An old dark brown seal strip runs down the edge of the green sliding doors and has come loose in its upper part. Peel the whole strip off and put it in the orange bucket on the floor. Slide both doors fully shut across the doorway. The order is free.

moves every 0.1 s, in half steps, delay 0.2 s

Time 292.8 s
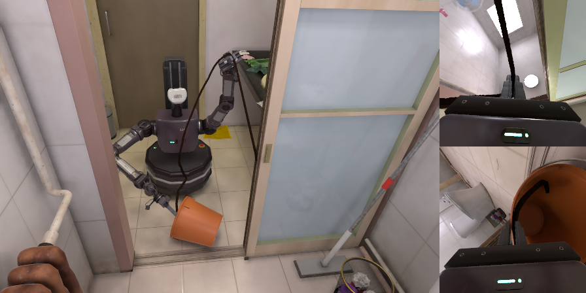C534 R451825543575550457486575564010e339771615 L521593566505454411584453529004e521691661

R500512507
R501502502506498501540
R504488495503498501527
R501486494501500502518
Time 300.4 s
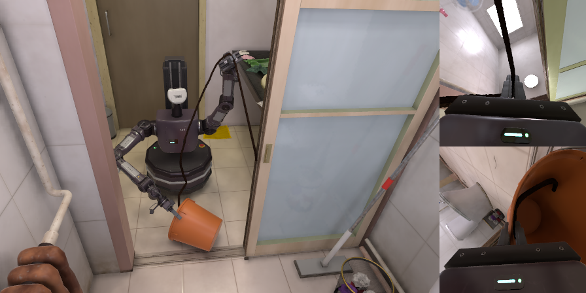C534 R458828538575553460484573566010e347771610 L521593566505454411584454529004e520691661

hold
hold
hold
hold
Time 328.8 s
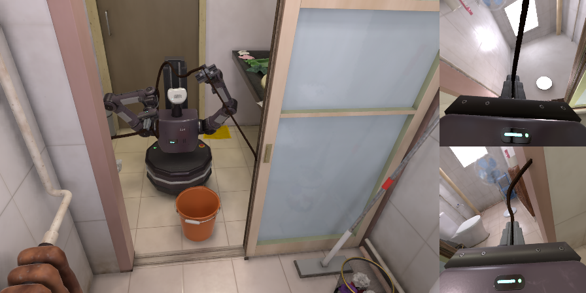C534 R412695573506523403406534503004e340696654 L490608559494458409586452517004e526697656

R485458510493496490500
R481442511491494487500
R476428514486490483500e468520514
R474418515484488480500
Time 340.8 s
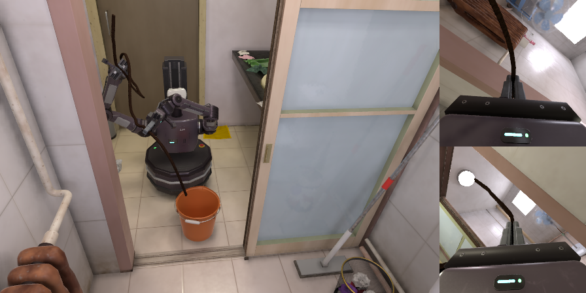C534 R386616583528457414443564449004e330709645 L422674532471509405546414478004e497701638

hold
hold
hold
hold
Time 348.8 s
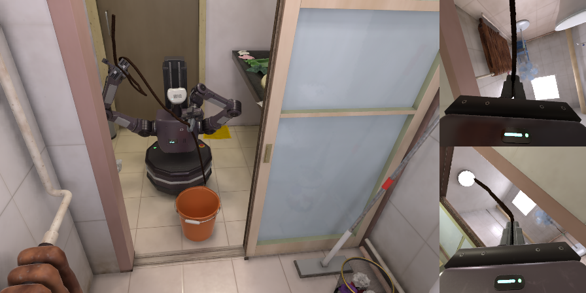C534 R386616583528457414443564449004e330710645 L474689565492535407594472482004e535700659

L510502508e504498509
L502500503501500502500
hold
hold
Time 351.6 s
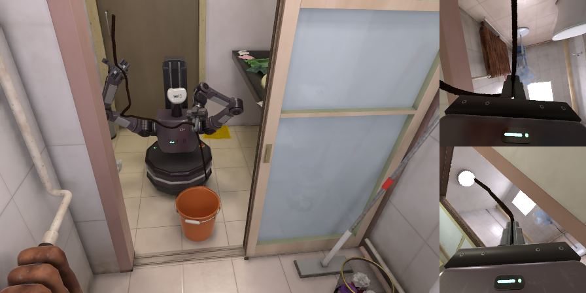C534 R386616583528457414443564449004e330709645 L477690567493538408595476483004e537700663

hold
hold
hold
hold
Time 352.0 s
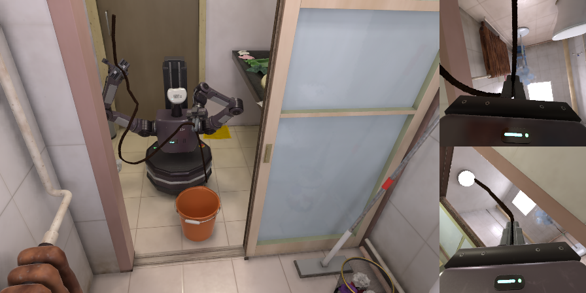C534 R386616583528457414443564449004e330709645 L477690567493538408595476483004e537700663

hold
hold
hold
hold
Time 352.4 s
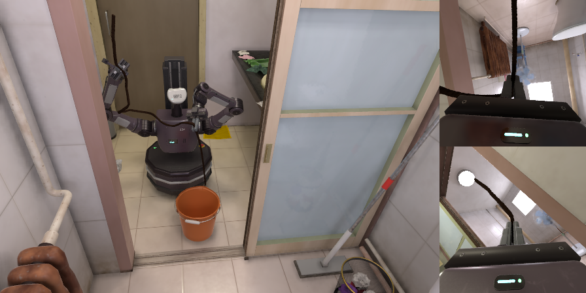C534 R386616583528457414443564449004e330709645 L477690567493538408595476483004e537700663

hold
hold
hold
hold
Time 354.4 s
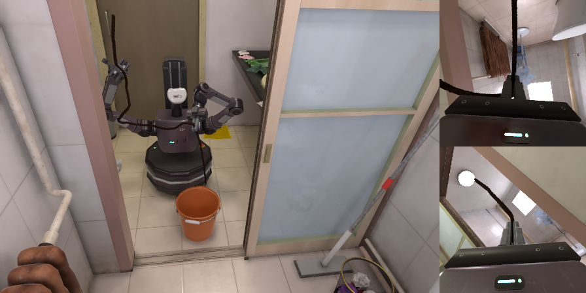C534 R386616583528457414443564449004e330709645 L477690567493538408595476483004e537700663

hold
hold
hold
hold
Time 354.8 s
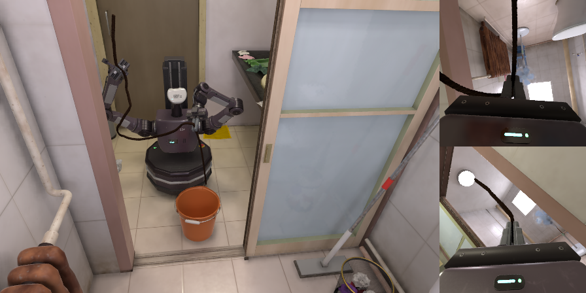C534 R386616583528457414443564449004e330709645 L477690567493538408595476483004e537700663

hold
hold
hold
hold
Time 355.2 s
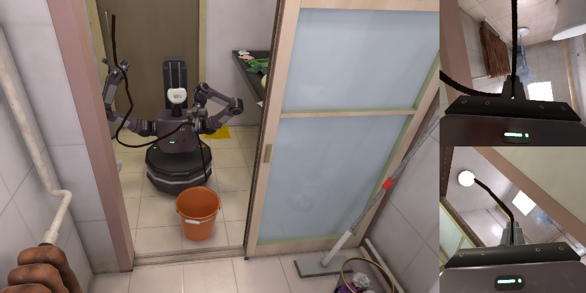C534 R386616583528457414443564449004e330709645 L477690567493538408595476483004e537700663

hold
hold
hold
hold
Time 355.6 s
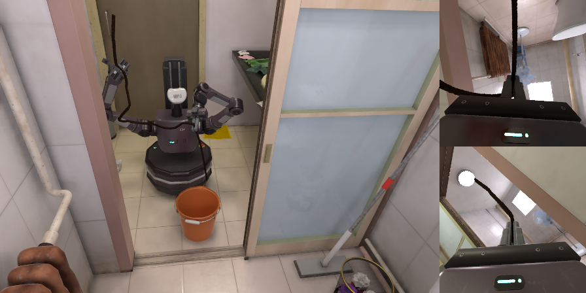C534 R386616583528457414443564449004e330709645 L477690567493538408595476483004e537700663

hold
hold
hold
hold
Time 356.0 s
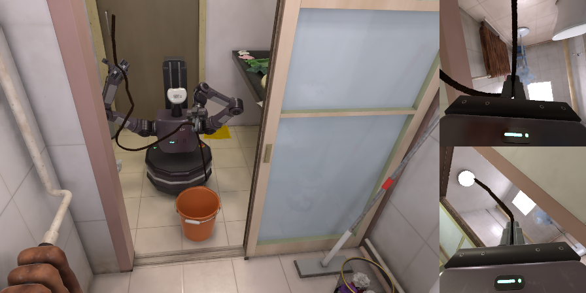C534 R386616583528457414443564449004e330709645 L477690567493538408595476483004e537700663

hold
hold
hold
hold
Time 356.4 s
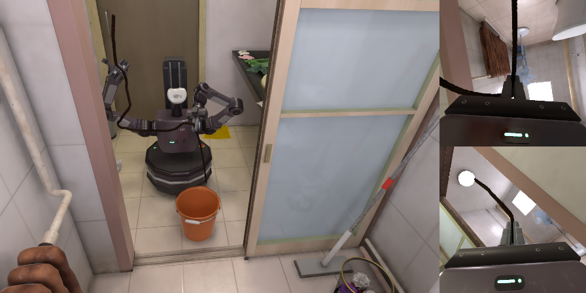C534 R386616583528457414443564449004e330709645 L477690567493538408595476483004e537700663

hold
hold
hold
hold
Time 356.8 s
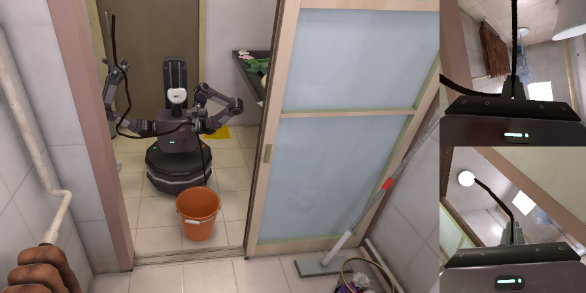C534 R386616583528457414443564449004e330709645 L477690567493538408595476483004e537700663

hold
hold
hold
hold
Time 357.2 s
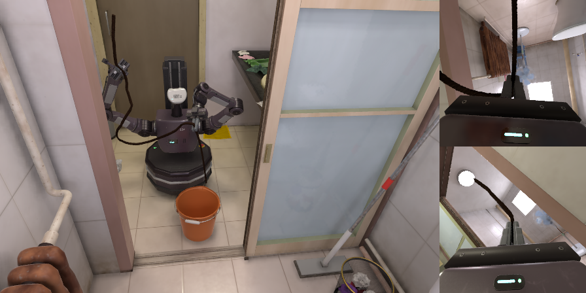C534 R386616583528457414443564449004e330709645 L477690567493538408595476483004e537700663

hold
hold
R507492503 L496502498
R513486501497500499500 L490506492e491492501
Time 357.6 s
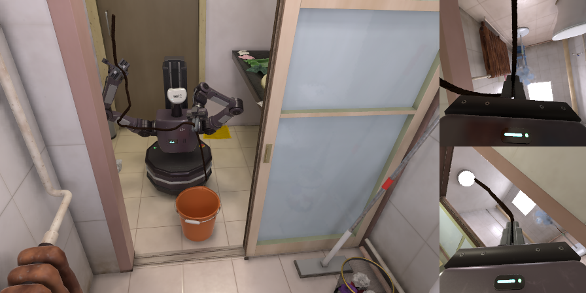C534 R386616583528457414443564449004e330709645 L477690567493538408595476483004e537700663

R520478501494498499500 L480510482e482486502
R526470499493498497500 L472512476502500499500e476488490
R532460498492498496500 L464518469501500497500e472492476
R538454499491496497500 L461522464501500497500e468494471
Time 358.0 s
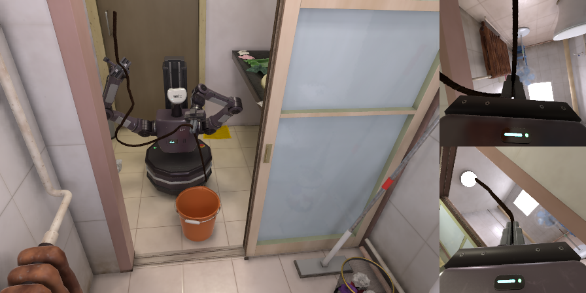C534 R389611583528454416444563447004e333707644 L473692563493538408595475483004e533698662

R539454500491496497500 L463526467e471498471
R539454500489498495500 L467532472502502499500e479502473
R540452499488498496500 L477542480e492508477
R540454499489496498500 L485552488502500499500e502512482
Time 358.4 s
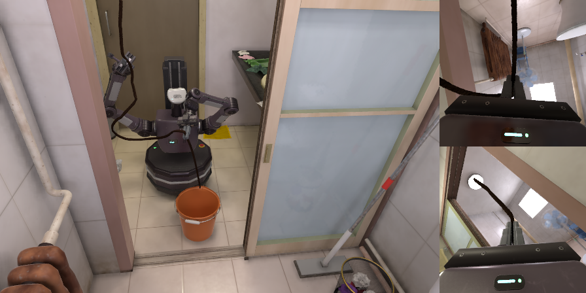C534 R398601582528448419446561442004e340701642 L465699555493539408595473482004e527697656

R539454500491496497500 L492562496501500497500e512518485
R539454500489496495500 L496566501e518520488
R540454499489496495500 L499570503502502499500e519520489
R538454499491498497500 L501570502e517520489
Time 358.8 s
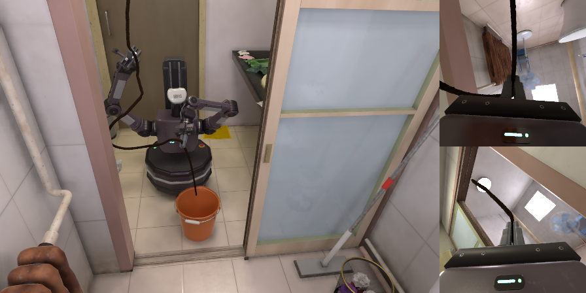C534 R406591581529442424449558436004e348697641 L462712553494540408594472481004e529700653

R539454500491498497500 L500570500e514520485
R539454500491496497500 L497568502502500499500e512522482
R533460499491498497500 L497570502e511528478
R527466501491498497500 L498570501501502497500
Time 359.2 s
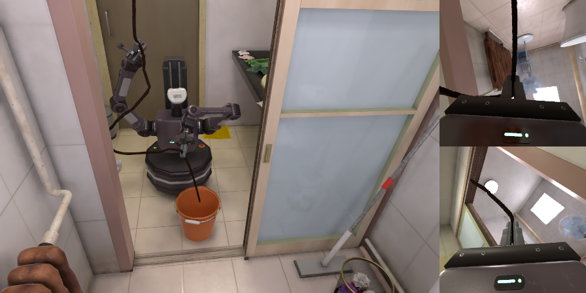C534 R415581580529436429452555431004e359691641 L462728553493541409594471480004e532704650

R520476501 L498570501
R513484501496498498500 L498568501502500499500
L498568501502500499500e503518483
R501498502 L498568501e502518484
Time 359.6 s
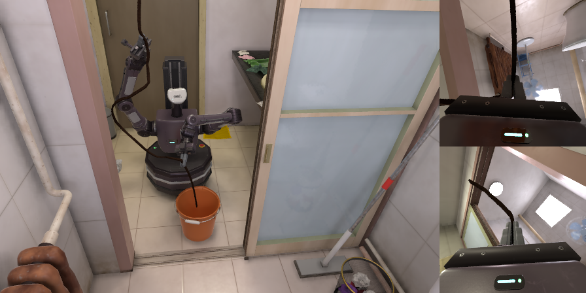C534 R419576579529433432454553429004e366689641 L462743553494541409593470480004e534710645

L497562502502502499500e502520484
L498552501e502518484
L499536503e499514488
L499522503e500508493
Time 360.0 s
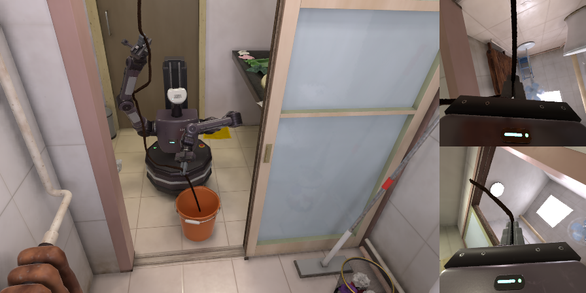C534 R419576579529432432454553428004e366689641 L461757553493542410593470479004e534714642

L498510501
hold
hold
hold
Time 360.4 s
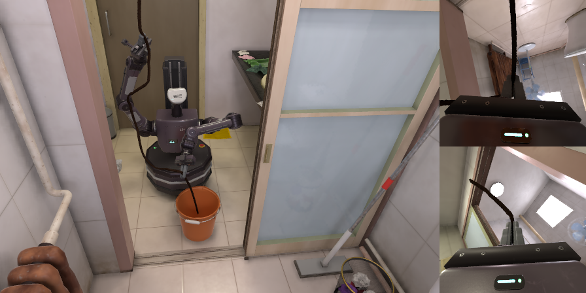C534 R419576579529432432454553428004e366689641 L461761553493542410593470479004e534715641

hold
hold
L501498502
hold
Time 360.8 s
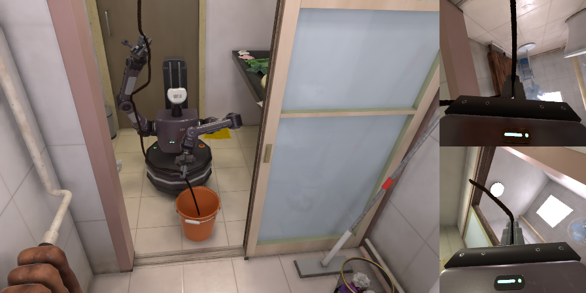C534 R419576579529432432454553428004e366689641 L461761553493542410593470479004e534715641

hold
hold
hold
hold
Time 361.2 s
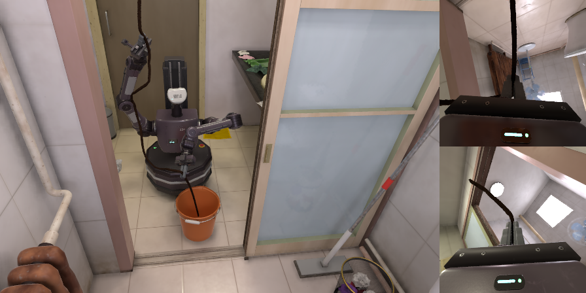C534 R419576579529432432454553428004e366689641 L461761554493542410593470479004e534715641

hold
hold
hold
hold
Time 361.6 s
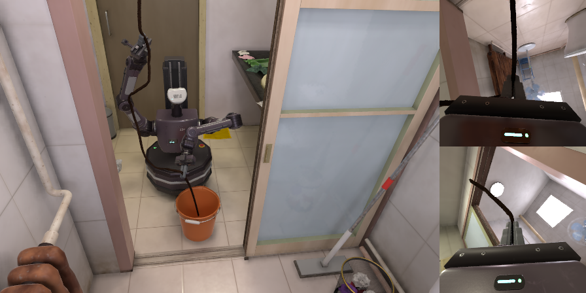C534 R419576579529432432454553428004e366689641 L461761554493542410593470479004e534715641

hold
hold
hold
hold
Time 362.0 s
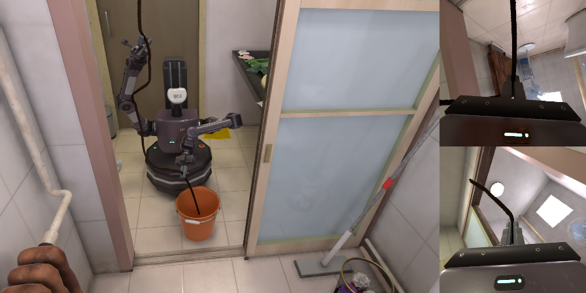C534 R419576579529432432454553428004e366689641 L461761554493542410593470479004e534715641

hold
R502498503 L501506502502502496500
R504498502 L503516501504504492500
R506498501 L507530500508506487500
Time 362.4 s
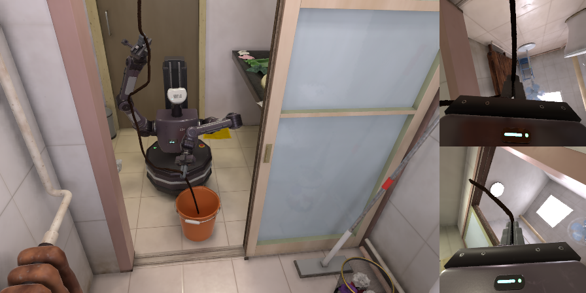C534 R419576579529432432454553428004e366689641 L461761554493543410592469478004e534715641

R506498501 L510542500510508483500
R507498500500498500500 L513552501513512477500
R508498502 L514560500515514475500e497510492
R508500502498498501500 L516562502516514474500e494508492
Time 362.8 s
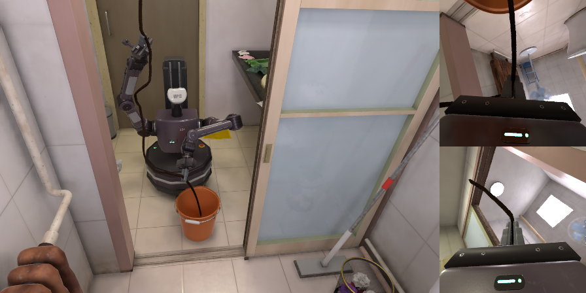C534 R421576579529433432454553428004e367689641 L463770553494551414586459470004e535717640

R509500503498498501500 L514562503515514473500e491508487
R510498500500496500500 L516562502516512474500e489510483
R510498500 L516560502515512475500e489512483
R510500500 L516558502516514477500e491512487
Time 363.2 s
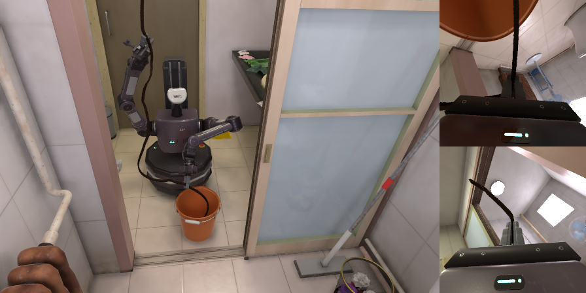C534 R423576579530433433455552427004e369689641 L467784553497562421573448456004e533719638

R508498502 L516556502515514480500e492512488
R508498502500498500500 L518550502512512482500e498512489
R508498502 L517546503512512485500e498514489
R508500502499498498500 L517546503513512487500e500514493
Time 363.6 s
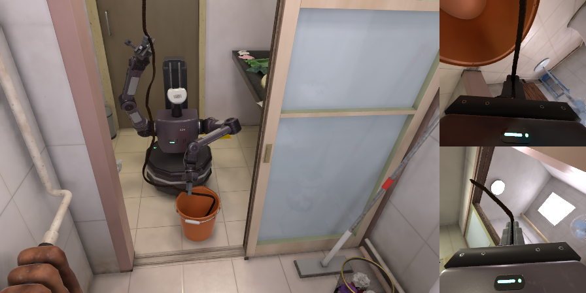C534 R425576578531433433456553427004e370689641 L470797553500570428560443444004e532721635

R511500502497496499500 L518548502511512488500e500514493
R508498502 L517546503511514488500e499514491
R504496502500498500500 L518546505513514487500e498514489
R505498504 L518546505513512487500e495514489
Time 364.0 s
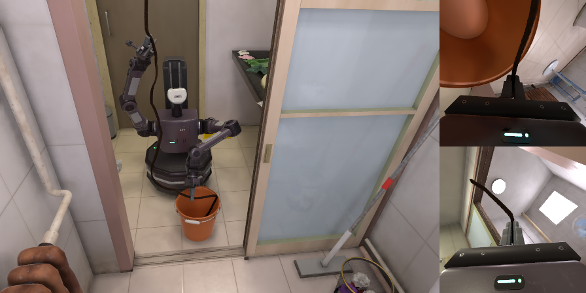C534 R427576578532432434457552426004e371689640 L474808554501576435548443434004e532724634

L519546504511512488500e492514488
R501498502 L518544502511512488500
L517544503511512488500
L516544502509510489500
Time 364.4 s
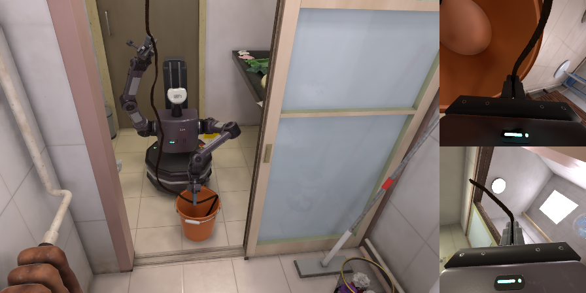C534 R428576578532433434458553426004e372689640 L478818554503581442536445425004e531727632

L513542501508510490500
L510538500506510491500
L509540499506510494500e505536489
L509538499504508495500
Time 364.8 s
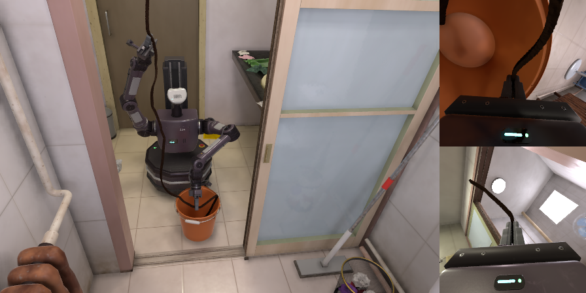C534 R428576578532433434458553426004e372688640 L481828555505585447526448419004e529730629

L509538499503508493500
L506536498503508493500e498532489
L507538500504508492500e504540492
L509534499503508493500
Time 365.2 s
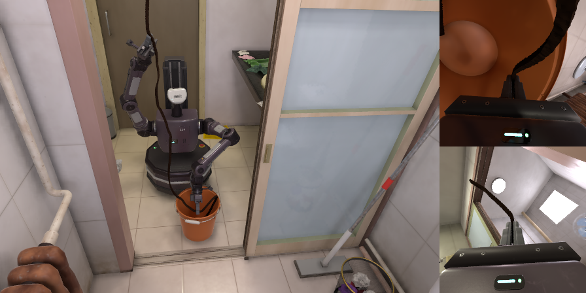C534 R427576578532433434458553426004e372689641 L482837554506586449519449416004e530737627

L506528498502506496500
L504520499502504496500
L501512502
L500504500
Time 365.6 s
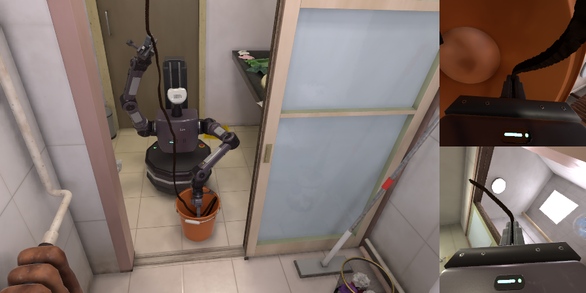C534 R428576578532433434458553426004e372688640 L484843554507587451513450414004e530742626

L500498500500502500500
L500498500
hold
hold
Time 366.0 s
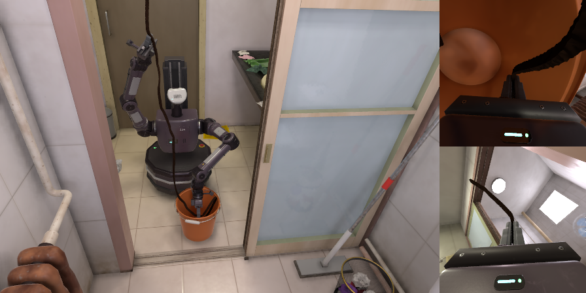C534 R428576578532433434458552426004e372688640 L484844554506587451512450414004e530743626

hold
hold
R498500504
hold
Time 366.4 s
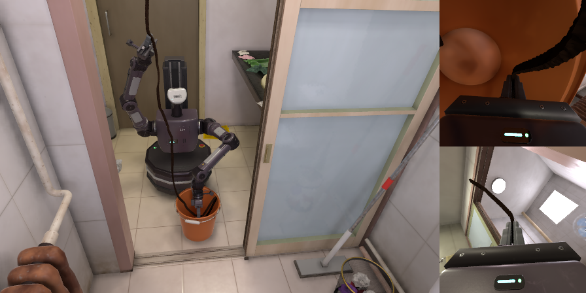C534 R428576578532433434458553426004e372688640 L484844554506587451512450414004e530743626

hold
hold
hold
hold
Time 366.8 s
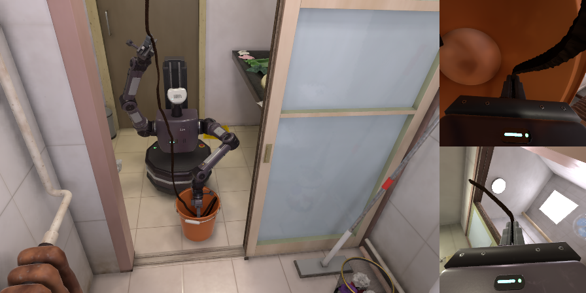C534 R427576578532433434458553426004e371689640 L484844554507587451512450414004e530743626

hold
hold
hold
hold
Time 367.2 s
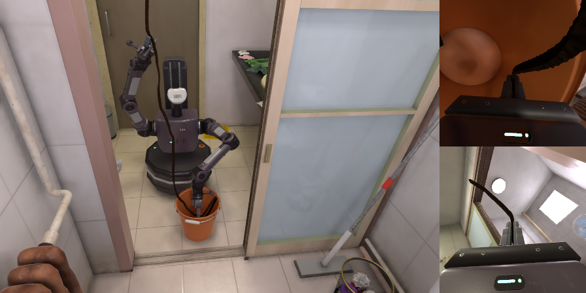C534 R427576578532433434458553426004e371689640 L484844554507587451512450414004e530743626

hold
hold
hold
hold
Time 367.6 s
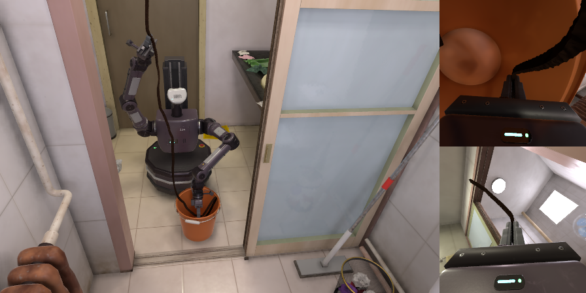C534 R427576578532433434458553426004e371689640 L484844554507587451512450414004e530743626

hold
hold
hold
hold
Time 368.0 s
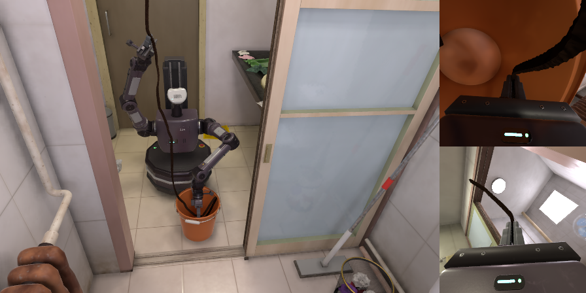C534 R427576578532433434458553426004e371689640 L484844554507587451512450414004e530743626

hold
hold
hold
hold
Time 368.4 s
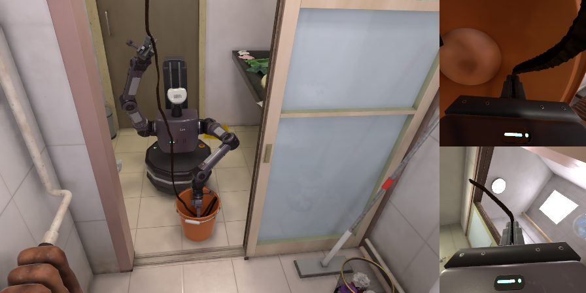C534 R427576578532433434458553426004e371689640 L484844554507587451512450414004e530743626

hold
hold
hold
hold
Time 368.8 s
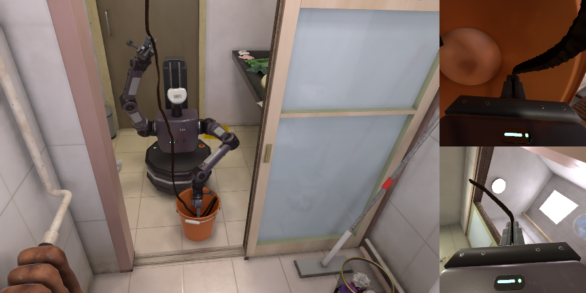C534 R427576578532433434458553426004e371689640 L484844554507587451512450414004e530743626

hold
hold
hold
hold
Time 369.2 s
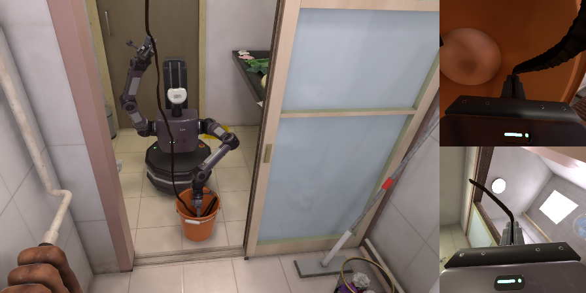C534 R427576578532433434458553426004e371689640 L484844554507587451512450414004e530743626

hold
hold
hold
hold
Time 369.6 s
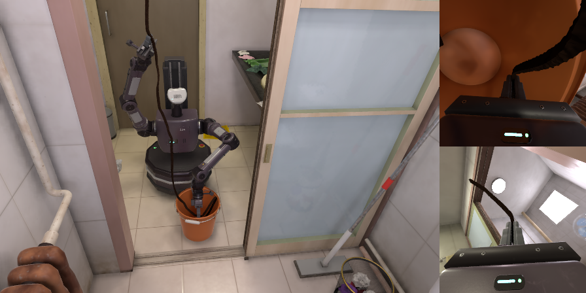C534 R427576578532433434458553426004e371689640 L484844554507587451512450414004e530743626

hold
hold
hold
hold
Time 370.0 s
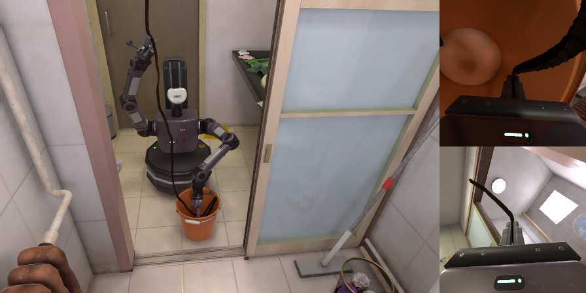C534 R427576578532433434458553426004e371689640 L484844554507587451512450414004e530743626

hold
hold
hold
R501502502 L498500501
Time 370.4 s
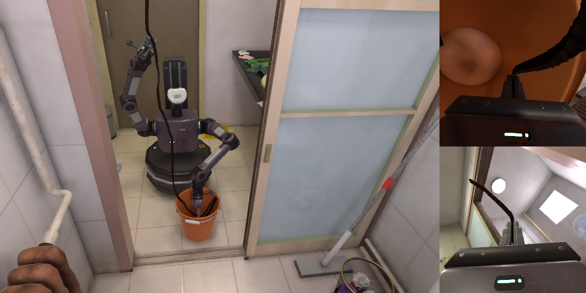C534 R427576578532433434458553426004e371689640 L484844554507587451512450414004e530743626

R504506502 L497504499
R508514502501498502500 L494510502
R513522501503498501500 L491514501500498500500
R516528502504498502500 L488518501
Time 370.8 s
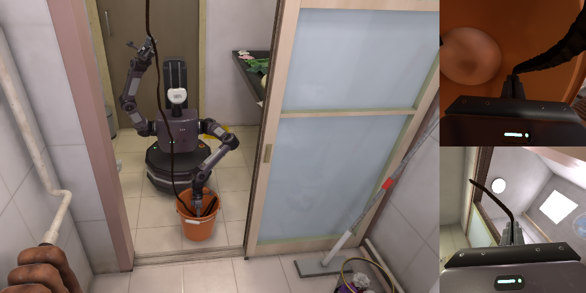C534 R428578578533433433458553426004e370689639 L483845554507587451512450414004e529743625

R517532500504496502500 L487520502
R517532500504496502500 L487520502
R517532500504498502500 L487522502498498501500
R517530503504498502500 L487522502
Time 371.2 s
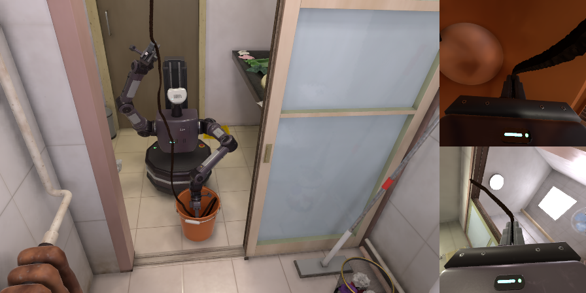C534 R432585578535435432458554427004e366692637 L481850554507587451513450414004e527747623

R514526503 L488520501
R508516502501498502500 L488518501501500502500e484510491
R507510500 L489514502
L494510502
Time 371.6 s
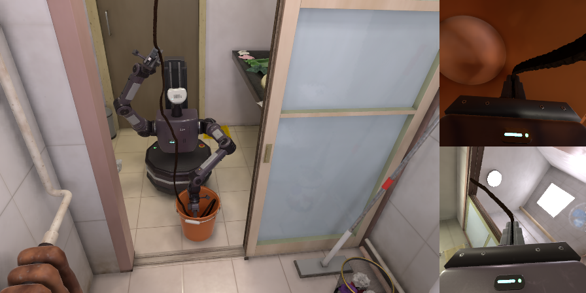C534 R435590578536437431458555428004e363694635 L478855554507587451515450415004e524750622

L496506501500498500500
R499498503 L497502499
hold
hold
